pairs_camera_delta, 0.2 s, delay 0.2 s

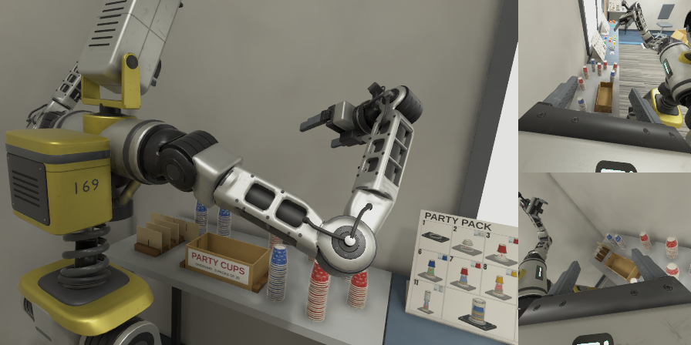R 148 -89 765, -55 16 82, 81 33 49, 93. L -385 -288 1046, 84 50 -21, -43 37 -83, 93. Base. Camera 555, 7 -97 -22

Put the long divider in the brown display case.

R: position x=+22 y=+46 z=+66 rotation rx=-9.1 ry=+6.5 rz=-4.7 grip=-24 | L: position x=+11 y=+73 z=+32 rotation rx=+1.5 ry=-2.4 rz=+7.8 grip=-64
